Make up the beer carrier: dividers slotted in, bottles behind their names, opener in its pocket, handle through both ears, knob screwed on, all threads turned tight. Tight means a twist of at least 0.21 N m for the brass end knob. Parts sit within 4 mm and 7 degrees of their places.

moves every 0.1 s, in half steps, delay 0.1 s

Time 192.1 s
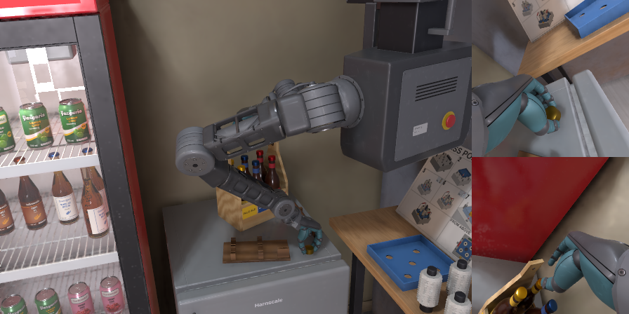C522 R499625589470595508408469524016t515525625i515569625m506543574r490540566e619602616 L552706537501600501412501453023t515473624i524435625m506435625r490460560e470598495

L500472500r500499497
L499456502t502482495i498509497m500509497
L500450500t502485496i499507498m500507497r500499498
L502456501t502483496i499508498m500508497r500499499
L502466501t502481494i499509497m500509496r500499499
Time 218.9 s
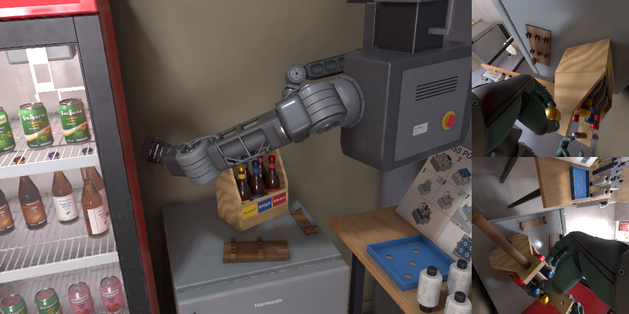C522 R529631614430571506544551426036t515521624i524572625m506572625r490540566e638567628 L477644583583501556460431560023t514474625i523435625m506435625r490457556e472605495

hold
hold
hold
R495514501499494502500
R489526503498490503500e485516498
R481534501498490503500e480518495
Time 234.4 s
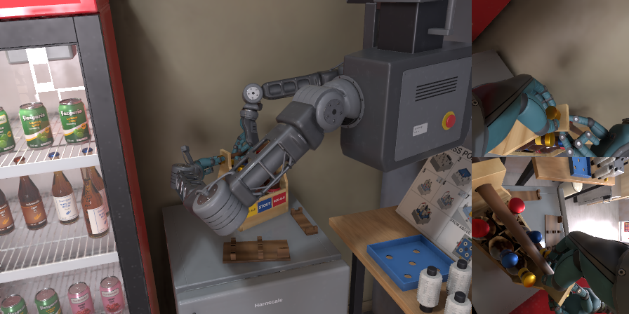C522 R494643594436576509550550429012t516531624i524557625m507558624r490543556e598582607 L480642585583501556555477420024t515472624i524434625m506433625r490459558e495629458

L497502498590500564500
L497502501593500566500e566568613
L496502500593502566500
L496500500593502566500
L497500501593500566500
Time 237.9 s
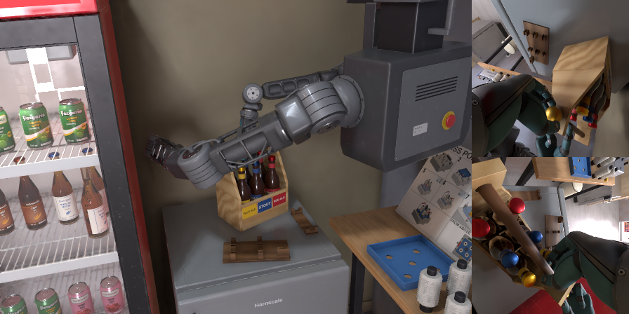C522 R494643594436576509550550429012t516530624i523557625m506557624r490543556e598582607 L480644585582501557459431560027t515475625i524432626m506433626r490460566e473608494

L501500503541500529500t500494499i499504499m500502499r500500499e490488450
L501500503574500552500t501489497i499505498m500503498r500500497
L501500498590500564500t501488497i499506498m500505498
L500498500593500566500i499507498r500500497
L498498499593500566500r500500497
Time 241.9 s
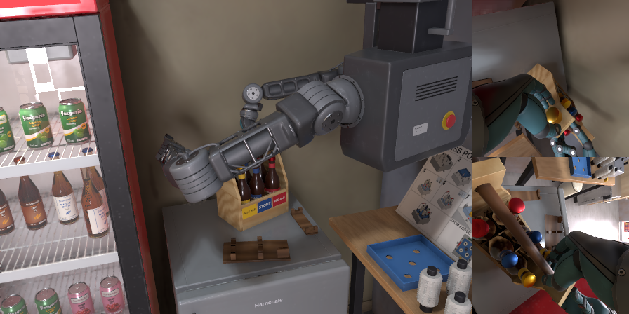C522 R494643594436576509550550429012t516531624i523557625m507558624r490543556e598582607 L479643584582500557504400494040t515481624i523426625m506425625r490460566e472603472

Rt500514496i500497499m499492496 L505500503408500435500t500495500i500505500m500505500
Rt499512497i500498500m499492497 L507500504411500434500i500505500
L507500504436502451500t500496500i500505500m500505500
L509500505470502476500t500496500i500505500m500505500
L507500504t500496500i500501500m501500500
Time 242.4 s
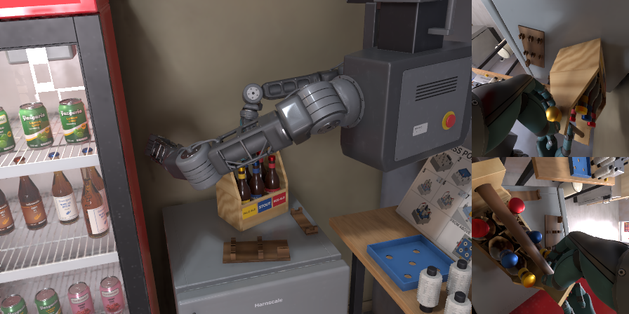C522 R494643594436576509550550429012t516530625i524557625m507558624r490543556e598582607 L479643585582501557460430559030t515476624i524432626m506431625r490460566e473607494

L503500502500500500500t500496500i500499500
Rt500514496i499497499 L501500503528500519500t500499499i500503499m500502499
L502500501563500544500t500496499i500507499m500505499r500500499
Rt500512496i500498499 L499500497585500561500t501492498i499509498m499507498r500500497e490478394
Rt500514496i500497499 L499498497591500567500t500490498
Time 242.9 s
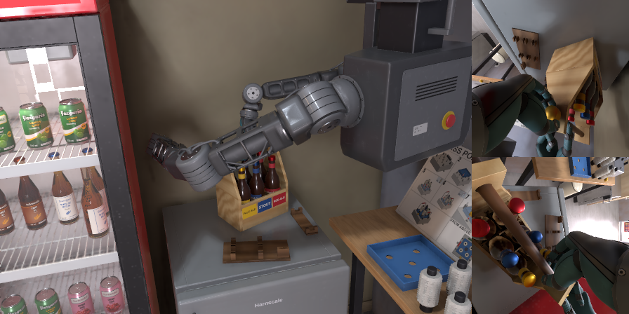C522 R494643594436576509550550429012t515530624i523557625m507558625r490543556e598582607 L480644585582500557470415543026t516473624i524433625m506432625r490460565e472607487

Rt500515495i499496498m499491495 L498498499592500568500t500489498r500500497
Rt500517494i499495498m499490495 L499498497593500566500r500500497
Rt500516495i499496499 L499498497590500564500
L498498499586500562500r500500497
Rt501517495 L498500499585500561500
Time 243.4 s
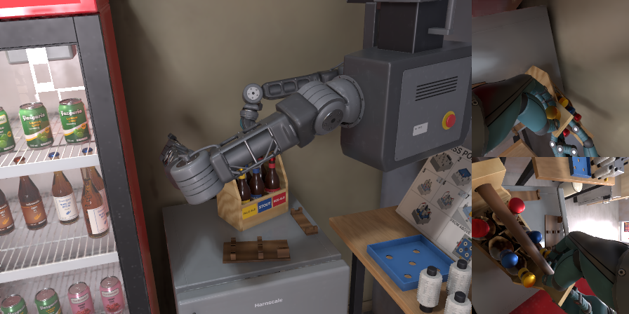C522 R494643594436576509550550429012t515531624i524557625m507558624r490543556e598582607 L481643585583500556529414457024t516472624i524434625m506433625r490460560e475603460

Ri499496498 L500500500586500560500m501506498r500499497
L498502499586500560500
L497502498586500560500e614642518
L497502498587500561500t500490497r500499499
L497502498590500564500e604608584
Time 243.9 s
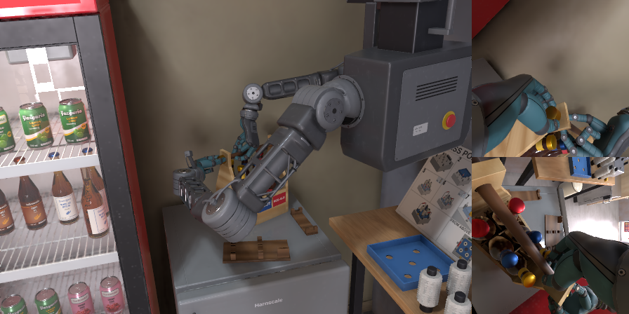C522 R494643594436576509550550429012t515531624i524557625m507558624r490543556e598582607 L481642585583501556556491418024t515473624i524435625m507433625r490459557e499634461

L498502499593500566500
L498502499593500566500m500504499r499499499e540544621
L497500501594500565500
L497500501593502566500
L497500501582502558500
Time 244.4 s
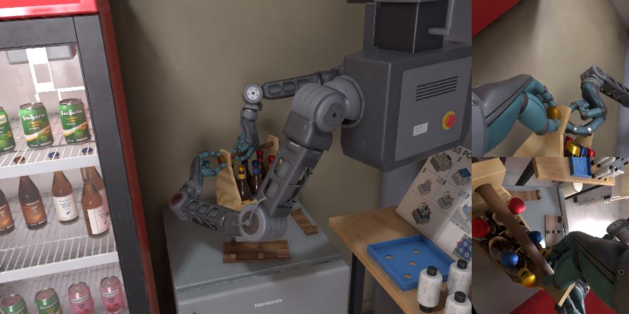C522 R494643594436576509550550429012t515531624i524557625m507558624r490543556e598582607 L480643585582500558534580451024t516473624i524434625m507433625r489457556e509644491

L497498501549502536500
Rt501516495
Rt501514496i500497499m499491496
Rt501512497i500498500m499492497 Lt498490498m499505498
Rt501515495i499497499m499491496 Lt498494499i500504499m500504499
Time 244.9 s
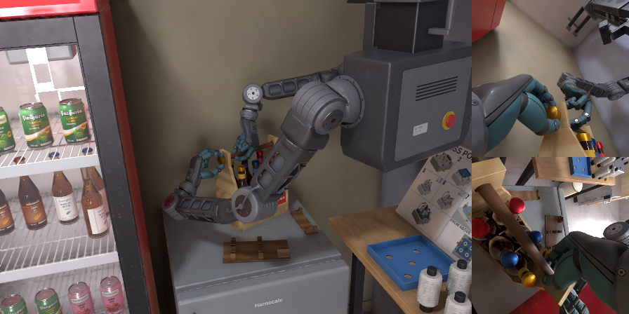C522 R494643594436576509550550429012t515531624i524557625m507558624r490543556e598582607 L480643585582500557515596477024t516473624i524434625m507433625r489457556e506641500

Rt501517495i499496499m499490496 L495498497t500498500i500501500m500501500
Rm499490495 L493500496490500494500t500501500i500498500m500498500
L491500495457500470500t500503500i500496500m500496500e515518435
Rt501516495 L494500494424500448500t500506500i500492500m500493500r500500501e524524389
Rt501512496i500498499m499492496 L497500494407500436500t500506500i500493500m500494500r500501505e520512370
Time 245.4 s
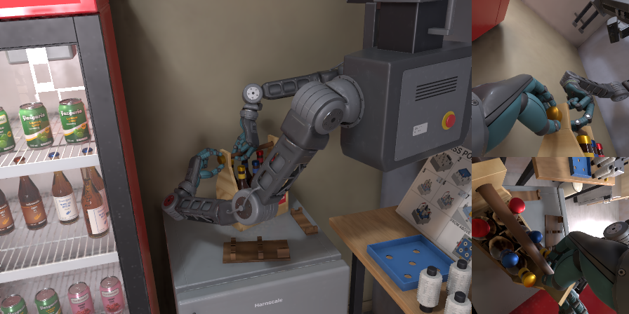C522 R494643594436576509550550429012t516531624i524557625m507558624r490543556e598582607 L479643585582501557527587459031t516476625i524431625m507430626r489457556e508644489

Rt501513496 L499498497407498434500t499504500
Rt501514496 L498498499407498434500r500501505e469462375
L500498500407498434500r501501505
Rt501516495i499497499m499491496 L500498500410498436500r501501505e402396406
Rt501517495i499496499m499490496 L502498501411498438500
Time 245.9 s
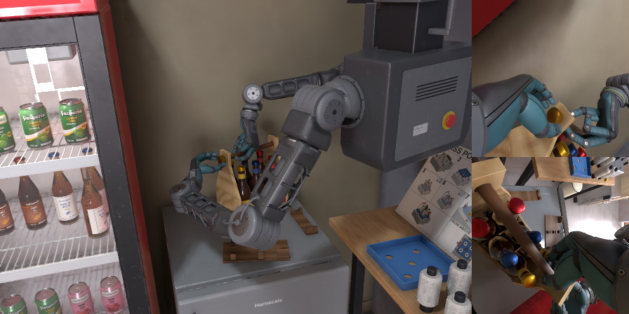C522 R494643594436576509550550429012t516530624i524557625m506558624r490543556e598582607 L479643584583501556555513418041t515481625i524425625m507425626r490459562e502637464

L501498503413498439500r500501502
L499496502414498438500
L498500499412498437500
L497500498411498438500
L497500501409498437500
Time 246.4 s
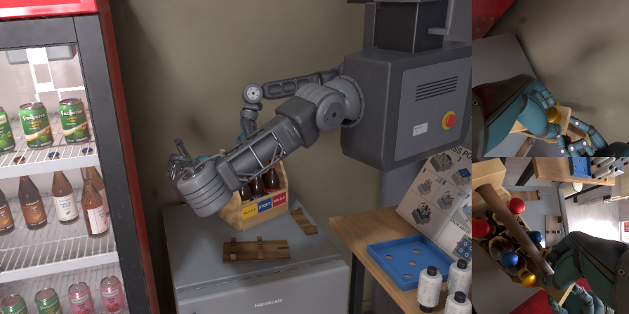C522 R494643594436576509550550429012t516531624i524557625m506558624r490543556e598582607 L480643584583500556533419451041t515481625i524425625m507425626r490460566e474602461

L499502502408498435500
L502502501407498434500
L503500502407500434500t500494500i500505500m500505500
L505500503409502433500
L506500506413502435500t500494500i500505500m500506500
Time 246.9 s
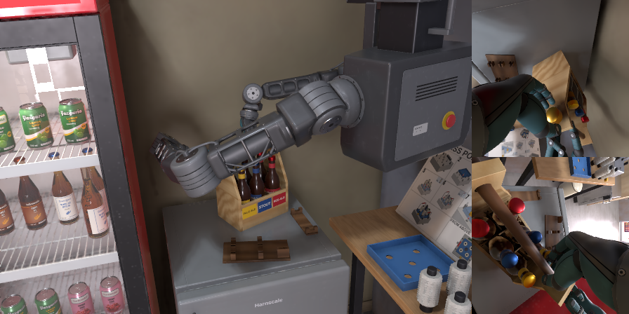C522 R494643594436576509550550429012t516531624i524557625m506558624r490543556e598582607 L479643584582501557479407531036t515478625i524428625m507428626r490460566e472605484

L509500505442502457500t500495500i500505500m500506500
L509498505476500481500t500495500i500505500m500501500
Lt500499500i500501500m500502500
L505500503503500502500t500495498i499502499m500503498r500500499
L502500504535502523500t501491498i499504499m500506498r500500497
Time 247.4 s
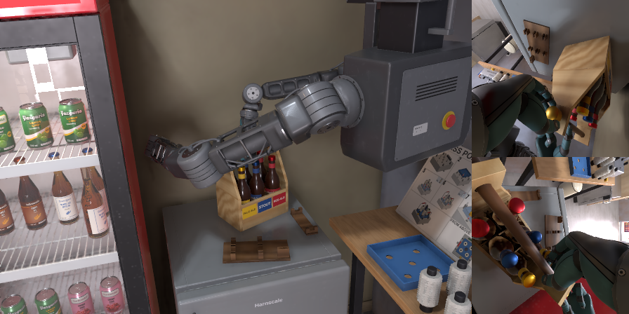C522 R494643594436576509550550429012t516531624i524557625m506558624r490543556e598582607 L480643585582501557459431559027t515474625i524432626m507431626r490460566e473607494

L502500501569500548500t501490497i499505498e489484417
L499500497588500563500i499505499r500500497
L499498497591500567500i499505499r500500497
L500498500592500565500t500490498i499506499m500505499r500500497
L498498499592500565500r500500497
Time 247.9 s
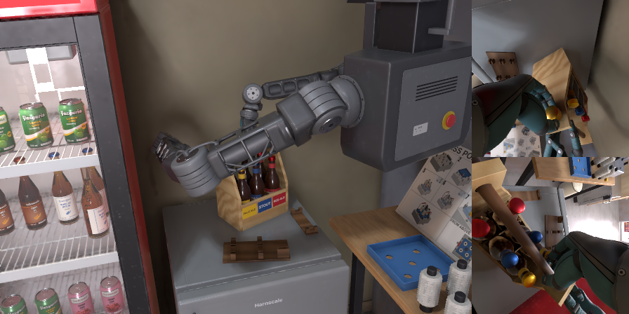C522 R494643594436576509550550429012t515531624i524557625m506558625r490543556e598582607 L481643585582500557494401509025t516472624i524432625m507433625r490460562e472604475

L498498499590500564500r500499497
L499498502586500562500m500505498
L499500502584500559500
L500500500584500559500r500499498
L499502497584500559500
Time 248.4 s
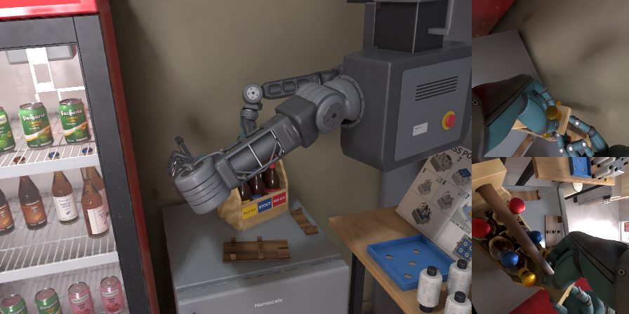C522 R494643594436576509550550429012t515531624i524557625m506557625r490543556e598582607 L481642585583500556546442432025t515472624i524433625m507433625r490459558e482613456

L498502496586500560500e615642526
L497502498589500562500r500499499
L496502500592500565500e599604593
L497500501593500566500
L497500501593502566500
